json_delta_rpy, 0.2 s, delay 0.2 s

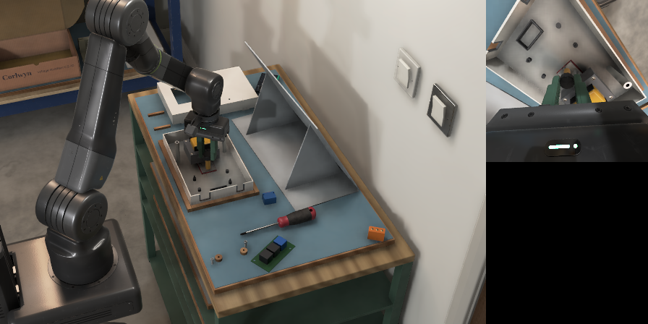R 447 233 83, 0 0 -100, -78 62 0, 23. Base. Camera 19 -1194 1370, 26 70 -66, 94 -34 1

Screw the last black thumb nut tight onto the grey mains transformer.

{"arm": {"grip": 0.31}}
